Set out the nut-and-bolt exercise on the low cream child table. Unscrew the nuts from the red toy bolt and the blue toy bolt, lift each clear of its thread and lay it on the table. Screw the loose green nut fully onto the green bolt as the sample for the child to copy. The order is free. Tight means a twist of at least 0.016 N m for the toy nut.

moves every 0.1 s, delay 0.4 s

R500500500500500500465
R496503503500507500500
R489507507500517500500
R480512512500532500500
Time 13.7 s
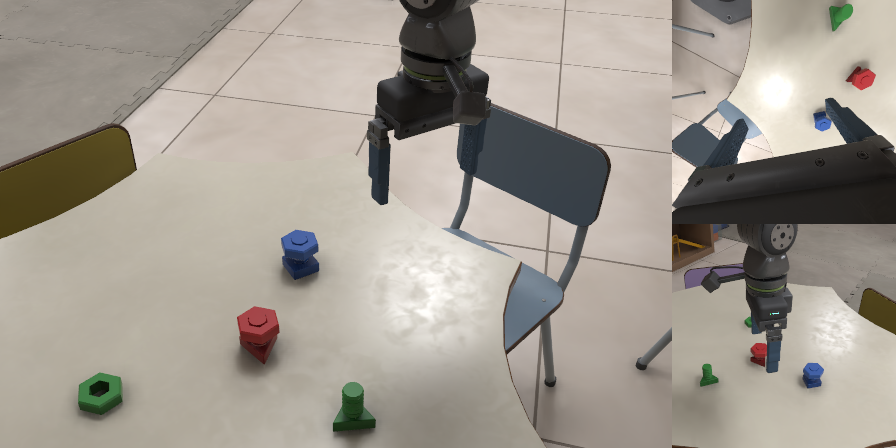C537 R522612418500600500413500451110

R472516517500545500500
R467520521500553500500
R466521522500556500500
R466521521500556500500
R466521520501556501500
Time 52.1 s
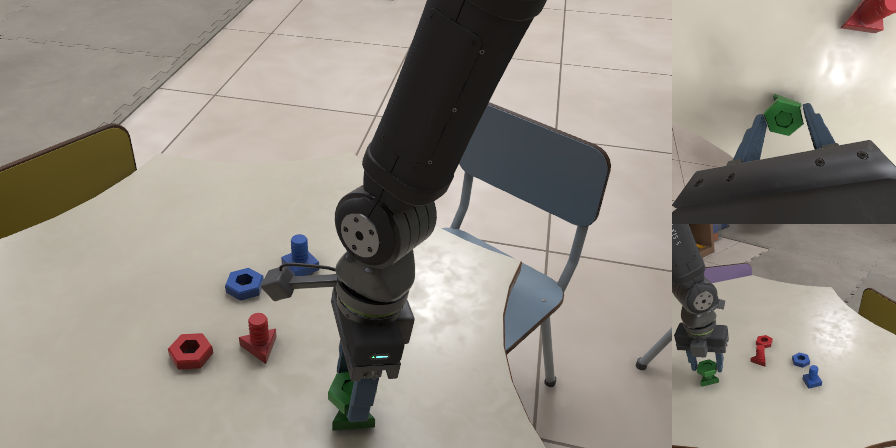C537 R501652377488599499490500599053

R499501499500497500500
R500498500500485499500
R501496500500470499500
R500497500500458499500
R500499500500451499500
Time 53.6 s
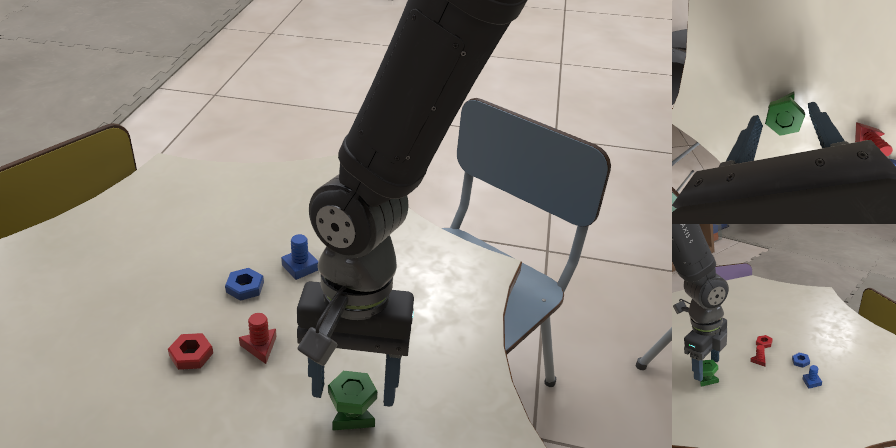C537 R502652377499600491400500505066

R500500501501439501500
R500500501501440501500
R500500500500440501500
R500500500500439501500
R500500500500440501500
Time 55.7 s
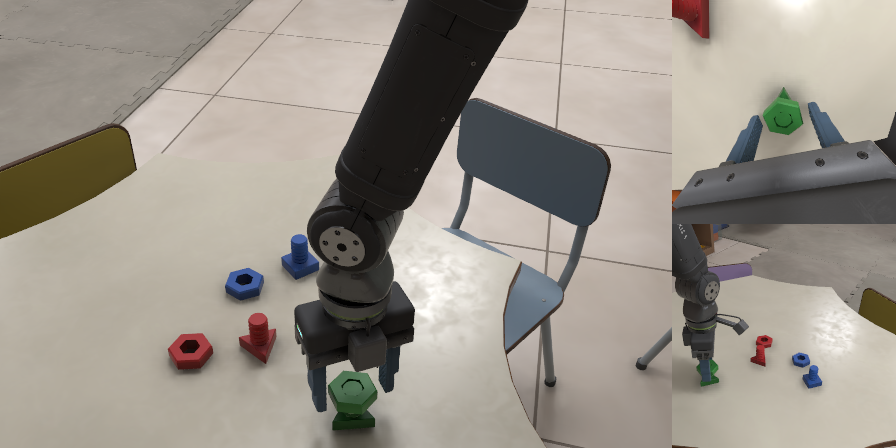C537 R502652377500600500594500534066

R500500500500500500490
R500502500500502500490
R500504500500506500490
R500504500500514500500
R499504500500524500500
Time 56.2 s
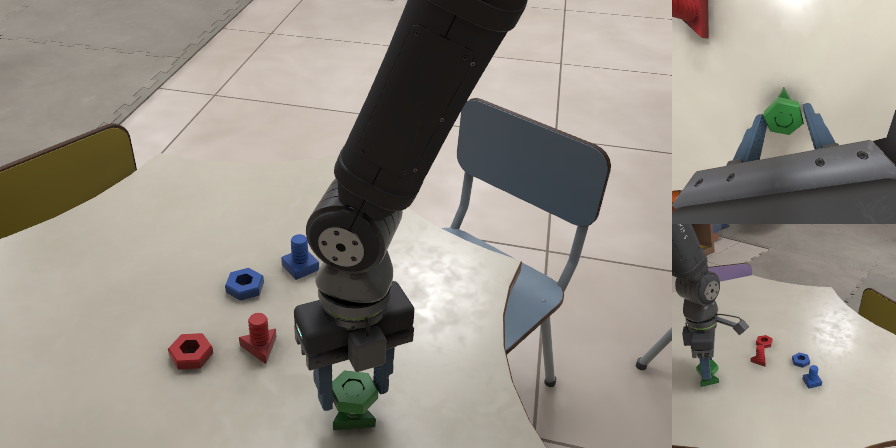C537 R502652377500600500594500535053

R499505500500537500500
R499505500500550501500
R499505500500558501500
R499505500500561500500
R499505500500561500500
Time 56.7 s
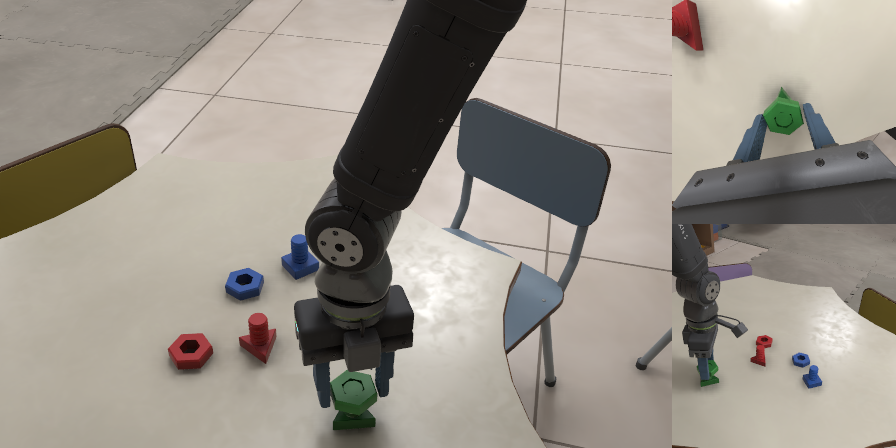C537 R502652377501600500599499517053

R499505500500562501500
R499505500500560501500
R499505500500561500500
R499505500500561500500
R500505500500561500500
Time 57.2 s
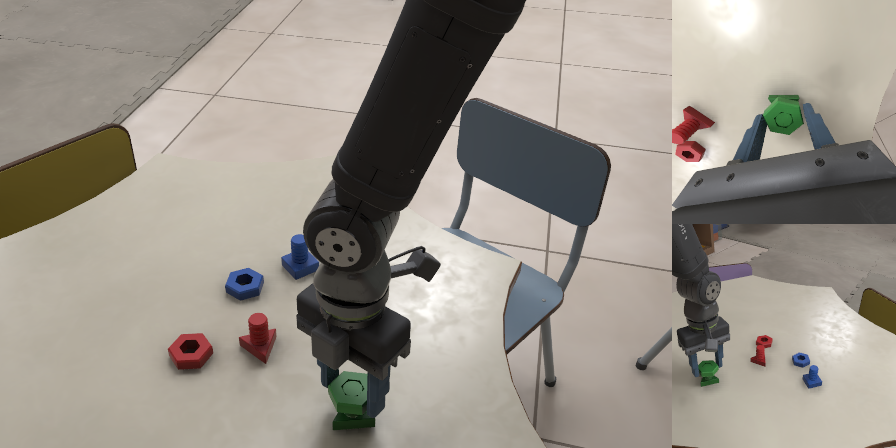C537 R501653377501600500569499427053

R500505500500562500500
R500505500500562500500
R500505500500561500500
R500505501500562500500
R500505501500561500500
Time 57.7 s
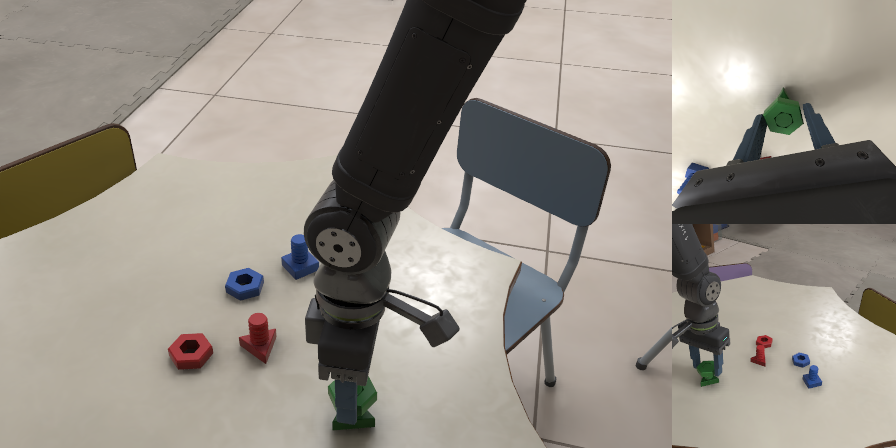C537 R501653377500600500481500402053

R501505500500562500500
R501505500501561500500
R501505500500562500500
R501505500500557500500
R501504500500545500500
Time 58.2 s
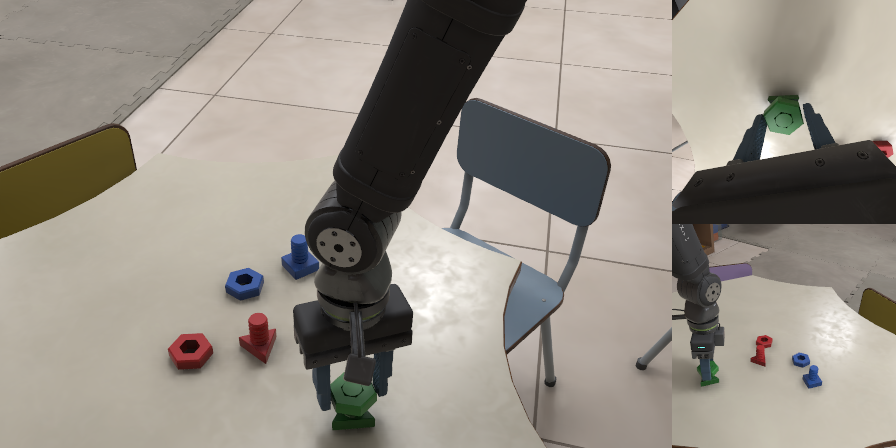C537 R501653377500600499405500470053

R501504500500536500500
R501504500500527500500
R501504500500518500522
R501504499500509500500
hold
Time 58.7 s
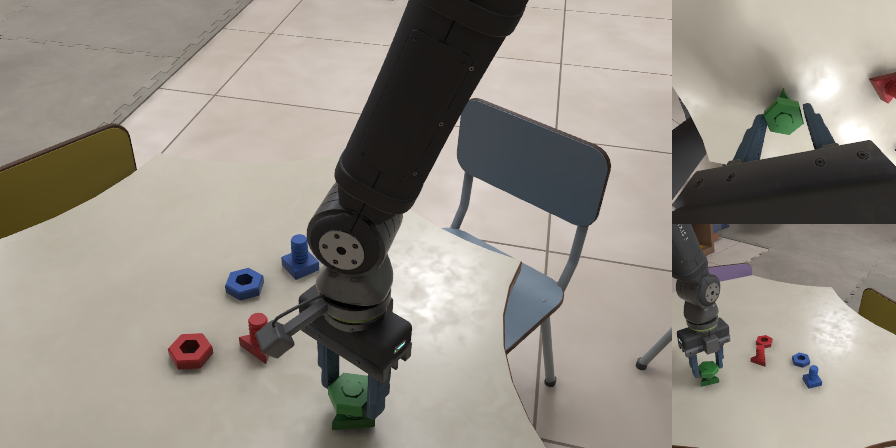C537 R502653377500600500429500570053

R500503500
hold
hold
hold
hold
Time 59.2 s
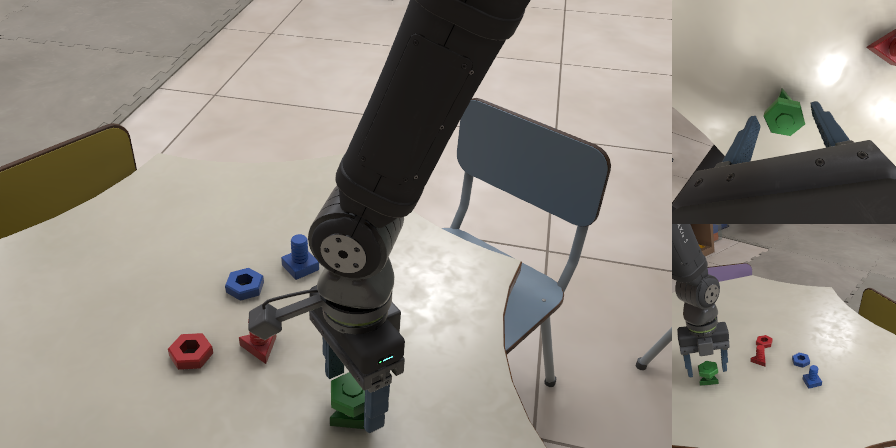C537 R502654377500600500450499587073

R500476500
R500452500
R499438500
R500442500
R500462500
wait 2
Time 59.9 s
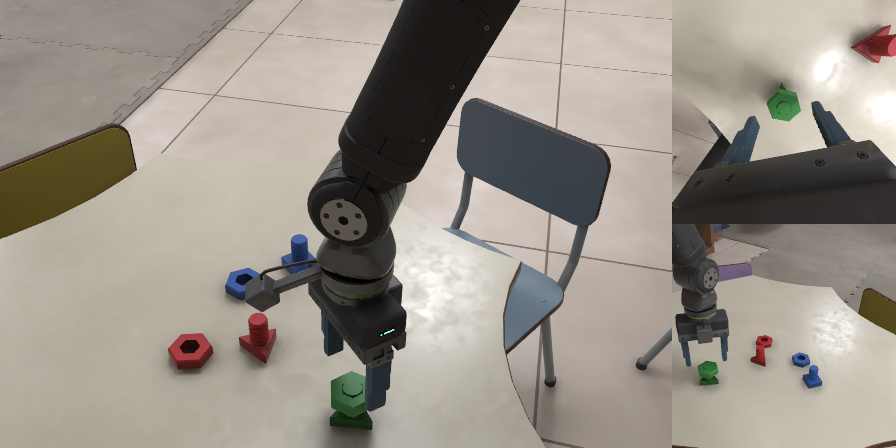C537 R502642377499600500451499587075

hold
R500500500
hold
hold
hold
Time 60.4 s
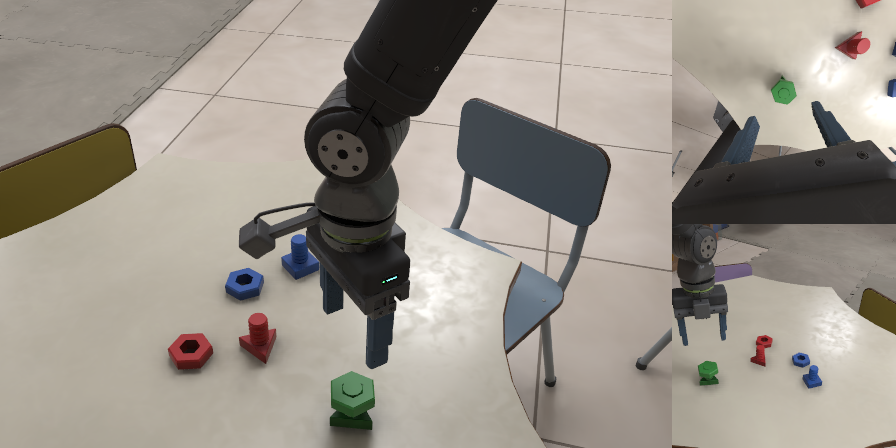C537 R502629377499600500451499587075

hold
hold
hold
hold
hold
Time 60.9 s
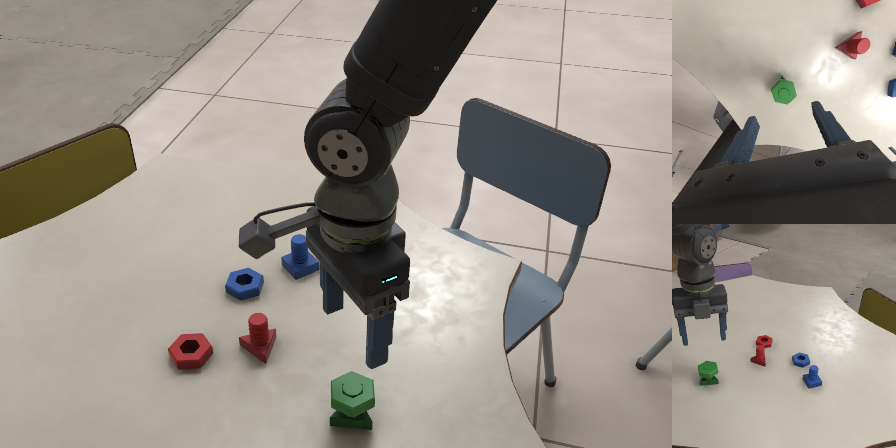C537 R502629377500600500451499587075

hold
hold
hold
hold
hold
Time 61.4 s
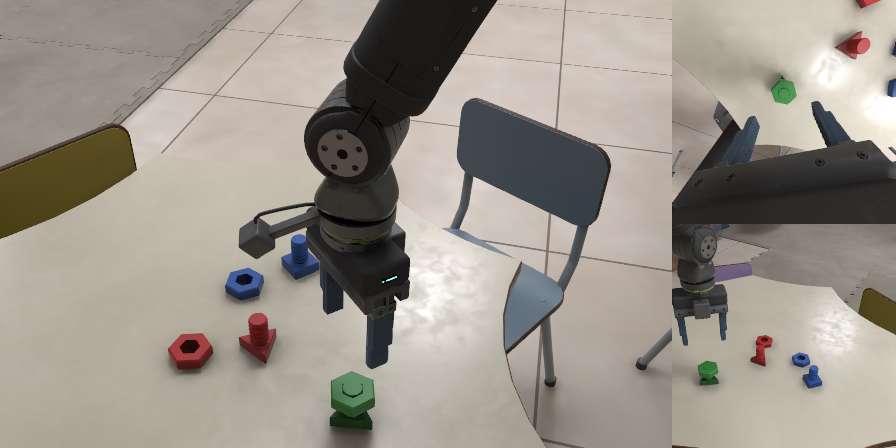C537 R502629377500600500451499587075

done
